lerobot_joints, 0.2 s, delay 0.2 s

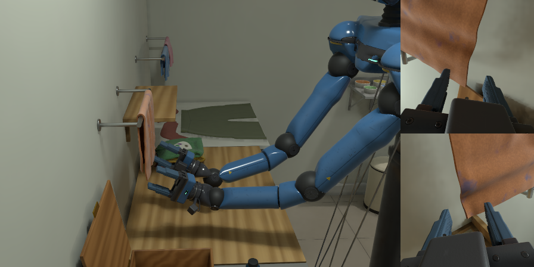R joints -16 30 51 -146 -44 56, 777 -100 266, 88 -14 45, -45 0 89, 56. L joints -16 30 51 -148 -43 58, 777 105 266, 88 13 45, 46 -1 -89, 56. Torso joints 686. Base. Camera 669 1278 901, -3 -92 -38, -100 4 -1
{"right_j1.pos": -16.4, "right_j2.pos": 30.0, "right_j3.pos": 50.7, "right_j4.pos": -146.1, "right_j5.pos": -43.7, "right_j6.pos": 55.8, "right_grip.pos": 60, "left_j1.pos": -15.6, "left_j2.pos": 29.7, "left_j3.pos": 51.2, "left_j4.pos": -147.5, "left_j5.pos": -43.1, "left_j6.pos": 57.9, "left_grip.pos": 60, "t1.pos": 685.9, "forward.pos": 0.0, "left.pos": 0.0, "turn_left.pos": 0.0}

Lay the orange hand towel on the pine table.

{"right_j1.pos": -15.7, "right_j2.pos": 36.8, "right_j3.pos": 38.8, "right_j4.pos": -150.9, "right_j5.pos": -49.8, "right_j6.pos": 61.9, "right_grip.pos": 52, "left_j1.pos": -14.9, "left_j2.pos": 36.6, "left_j3.pos": 39.1, "left_j4.pos": -152.6, "left_j5.pos": -49.2, "left_j6.pos": 63.8, "left_grip.pos": 53, "t1.pos": 685.9, "forward.pos": -0.1, "left.pos": 0.0, "turn_left.pos": 0.0}
